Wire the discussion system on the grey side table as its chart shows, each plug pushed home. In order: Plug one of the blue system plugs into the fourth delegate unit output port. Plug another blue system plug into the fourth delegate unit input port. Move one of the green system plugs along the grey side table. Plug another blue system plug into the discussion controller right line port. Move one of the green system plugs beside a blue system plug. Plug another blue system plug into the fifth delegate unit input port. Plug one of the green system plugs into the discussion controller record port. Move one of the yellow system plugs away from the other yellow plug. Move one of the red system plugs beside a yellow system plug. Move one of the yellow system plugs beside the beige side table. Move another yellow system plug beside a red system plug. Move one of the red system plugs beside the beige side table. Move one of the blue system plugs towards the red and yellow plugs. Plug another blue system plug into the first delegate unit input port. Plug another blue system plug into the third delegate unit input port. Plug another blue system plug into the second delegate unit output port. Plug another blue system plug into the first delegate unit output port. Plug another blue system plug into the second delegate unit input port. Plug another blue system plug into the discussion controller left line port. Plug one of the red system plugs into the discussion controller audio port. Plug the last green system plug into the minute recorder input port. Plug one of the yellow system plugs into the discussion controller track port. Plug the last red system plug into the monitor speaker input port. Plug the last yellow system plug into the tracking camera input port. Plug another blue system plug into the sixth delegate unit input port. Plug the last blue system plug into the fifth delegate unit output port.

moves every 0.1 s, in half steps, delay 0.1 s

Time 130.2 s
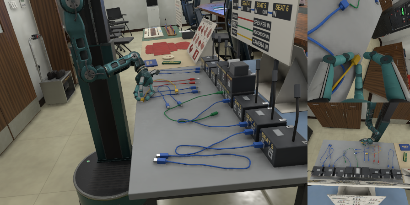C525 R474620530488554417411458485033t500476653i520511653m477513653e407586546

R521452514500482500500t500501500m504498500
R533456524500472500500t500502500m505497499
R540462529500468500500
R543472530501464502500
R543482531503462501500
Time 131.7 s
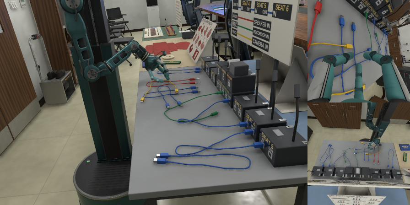C525 R507605553557556440457458420030t500477653i520512653m479512653e410586547

R543504534500462500500
R544506536499462498500
R545508535499462498500
R545512535500462500500
R540518533502464499500
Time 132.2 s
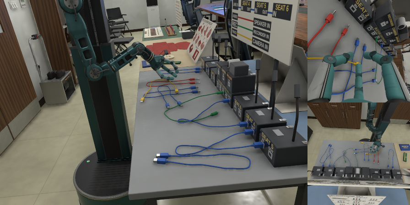C525 R520606564575555463487458410030t500477653i520512653m479512652e415586548

R537522532501466497500
R532524526499472498500
R526520520500478500500
R515514512501486502500
R505506506500492500500
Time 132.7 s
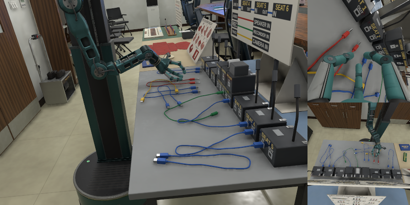C525 R530612573583555486512458410030t500477653i520512653m479512652e421585549

hold
hold
hold
R514502497500502500500
R531504495
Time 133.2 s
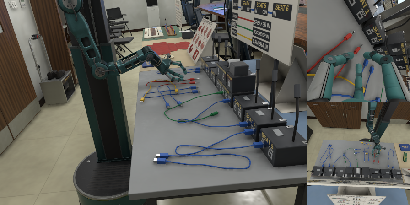C525 R531613574583554489516458411030t500477653i520512653m479512652e422585549

R539506493500502500500
R540510495
R536516495500502500500
R527522495
R519524497
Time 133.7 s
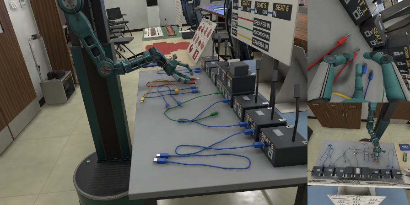C525 R540615572583554487514458410030t500477653i520512653m479512652e430582550

R512522498t500503500i498499500m502499500
R506516499t500504499i496498499m504498499
R502512499t500506498i492496497m507496497
R500510500t500501500i499499500m501499500
R500508500t500499501
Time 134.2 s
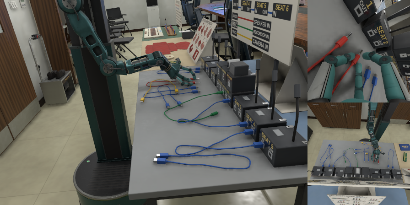C525 R544621572583554487514458410021t500481652i516509652m483510651e433582551

Rt500497501
R497506499501500502500t500496502
Rt500500501i498499500m500500501
Rt500503501i496498500m502499501
hold
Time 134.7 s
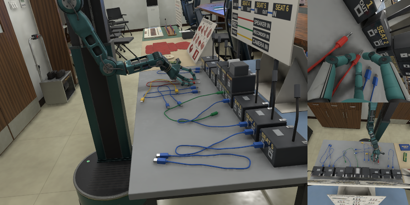C525 R544621572583554487513458410020t500483652i517510652m484509651e433582551

R500506500t500504500i496498500m503498501
Rt500502499i498499499m502499499
Rt500504498i494497497m506497497
Rt500504497
Rt500506498i495497498m507496497
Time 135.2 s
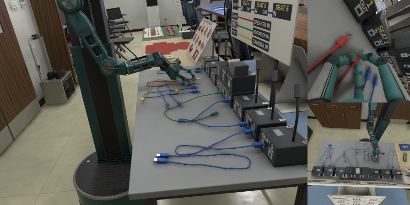C525 R544621572583554487514458410012t500485652i511506651m486508652e433582551

hold
hold
hold
Rt500506497i498499499m508495496
R497502499500502500500t500510495i494497496m512493493
R494496492500506500500t500511495i494496496m513492493
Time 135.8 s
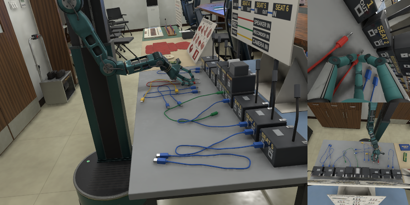C525 R544621572583554487514458410007t500486652i506503649m487508652e433582551

R490486485501510502500t500509496i497498498m511494494
R485476476500516500500t500507496i501501501m509495495
R481468467500522500500
R476462463500526500500
R472460456500530500500
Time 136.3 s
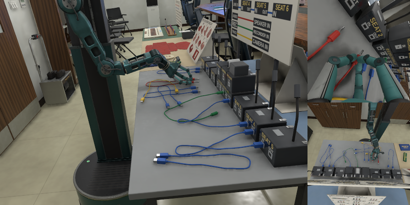C525 R540617566581555477503458409005t500486652i503502648m487508652e430583550

R468460451500534500500t500509496i499500499m510494494
R463460447498536501500i498499498m512493493
R461460443498538501500t500511495i496498498m513492493
R459464443500538500500i497498498
R457466443499538498500
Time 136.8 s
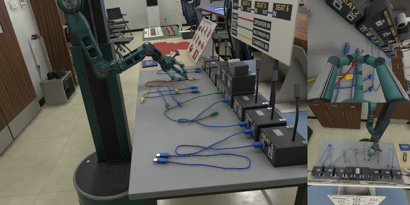C525 R531606551569555453475458413005t500486652i503502647m487507651e424584549

R457468443497540499500
R453478445498540501500
R448486448500538500500
R445496450500538500500
R441506452498538501500
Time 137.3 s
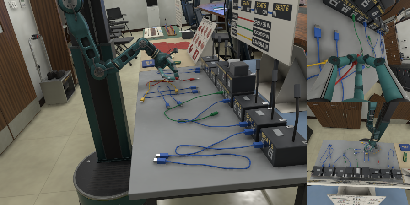C525 R517599536549555432445459427004t500486652i503502647m487507652e420585549

R437516456498538501500i498499499m513492492
R435522462500538500500t500509496i500500501m511493494
R437530465500538500500t500507497i502502502m509494495
R439538469498536501500m509494495
R445548477498532501500m509494495
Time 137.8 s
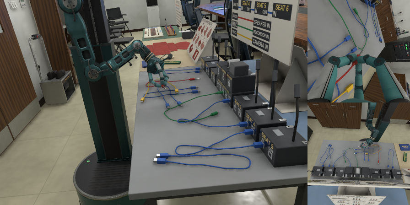C525 R499603523521555419423459451005t500486652i503502648m487507652e413586547

R455554483500528500500t500506497m506495496
R469552489500518500500t500505498i502501501m505496498
R481548494500510500500m505496498
R492538497m506496497
R498526501m506495496
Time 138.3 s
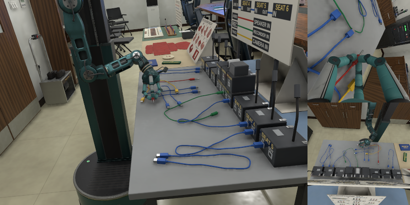C525 R488617519503555416414458470008t500486652i506503649m486508652e408586546

R500514500
R500506500
hold
R500502500t500506497i499500499m507495496
Rt500507496i498499498m508494495
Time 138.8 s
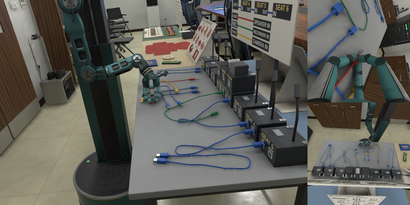C525 R488621519503555416414458470008t500486652i506504649m487508652e407586546

Rt500508496i497498498m510493495
Rt500507497m508495496
Rt500502499i500500501m503498499
Rt500499500i502501501m499500500
Rt500499500i503502501m499501500
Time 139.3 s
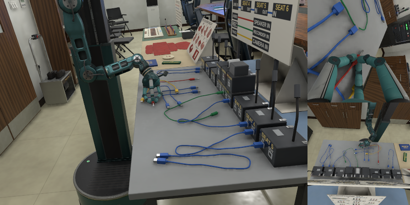C525 R488621519503555417414458470006t500486652i504502648m487508652e407586546

Rt500498500i504502501m498501500
Rt500498500i504502501m497502500
Rt500494500i507504501m494504500
Rt500493500i510506502m491505500
Rt500495500i509505503m490506501
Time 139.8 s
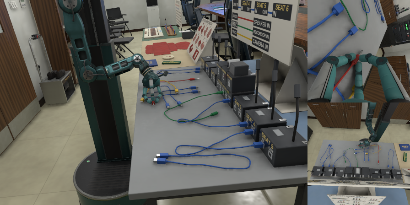C525 R488621519503555417414458470014t500481653i509505649m485509652e407586546

Ri507504502m491505501
Rm492505501
hold
hold
Rt500499500m495503501
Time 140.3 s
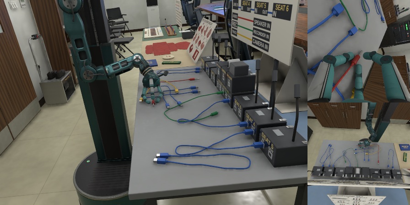C525 R488620519503555417415458469031t500477652i519511652m478513652e408586546

Rm500500501
R498502501t500504499i496498499m502499500
R498488501t500508497i491495496m508496497
R502472504t500511496i487492494m512493495
R515460517502500499500t500496501i504502502m500500501
R528458533504500500500
R544462549507500501500
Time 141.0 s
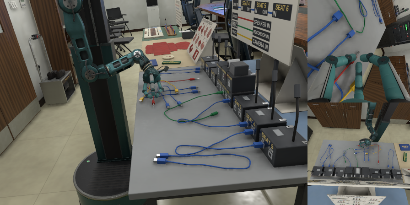C525 R490614521503556417414459469018t500482651i513508650m484509650e409586546

R555468562507500501500
R561478570510500502500i502501500
R560488572512500501500
R560498572512500501500
R558508571512500501500
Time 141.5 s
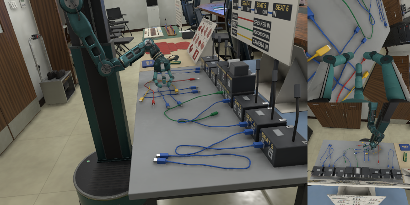C525 R505608540502563422415461465029t500477652i520512652m481511652e428583554

R552514565511500499500
R545518556511500499500
R537518544511500499500
R527516534
R514508518504498498500
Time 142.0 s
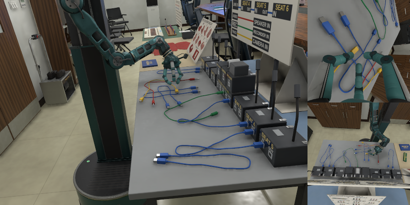C525 R518612555502570428415464463029t500477652i520512652m481511652e442577562

hold
R500500500
hold
R501500497
R501500488494500501500
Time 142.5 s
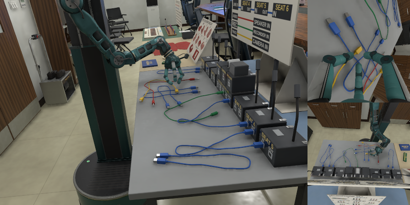C525 R519613557503570429415465462029t500477652i520512652m481511652e443576563

R502502478488502499500
R502506474484502499500
R501512472482502500500
R502514478482502500500
R502516483484502499500
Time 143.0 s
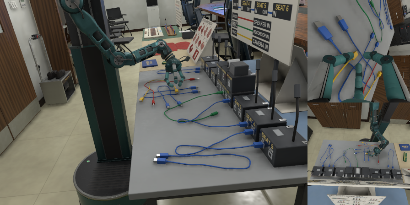C525 R519615550501561420414460468029t500477652i520512652m481511652e443576563

R502520486488500499500
R501522488
R500520491497500499500
R500516496t500502500i498499500m501499500
R500512500t500508500i493496500m506496500
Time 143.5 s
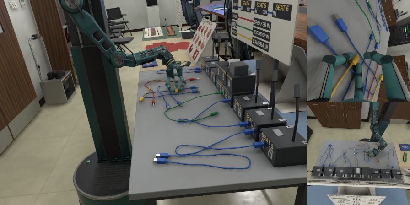C525 R520620547501554416414458472029t500477652i520512652m481511652e444575563

Rt500503499i497498499m502499499
R500508500t500511495i485492492m514492493
Rt500503500i497498500m502499500
Rt500497501m496502502
Ri502501504
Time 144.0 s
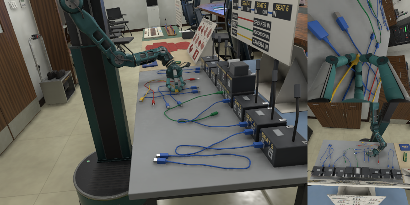C525 R520620547501554416414458472014t500483652i510506650m486508651e444575563

Rt500506497i495497497m507496497
Rt500519492i481489487m520488488
Rt500527485i472484476m530482477
Rt500527484i477486479m531482475
Rt500527483i483490485
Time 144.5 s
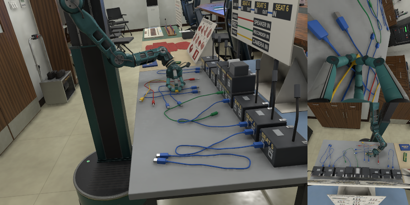C525 R520621547501554416414458472004t500484651i499500643m487507650e444575563

hold
R501502502502498499500i484491487
R501496506502492499500
R501490511499486498500
R502482517499482498500
